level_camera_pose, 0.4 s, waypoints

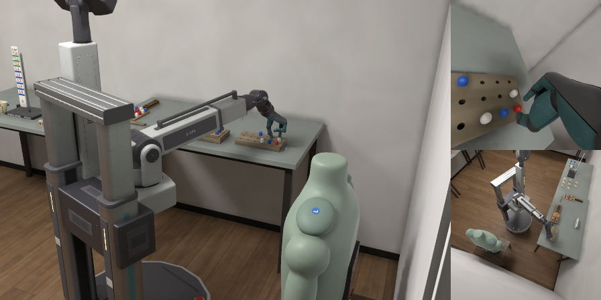R 252 819 2066, -1 100 0, 93 1 38, 11, tips 15 26 122, 15 69 123, 7 36 87, -9 32 79, -18 32 70. Base. Camera 1673, 1 40 92, 100 -2 0
R563705767499600500593501538011t500500500i500500500m500500500r500500500l500500500 B500500500

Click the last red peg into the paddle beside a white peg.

R564712766500600500593500537011i500501501r500500499l500501501
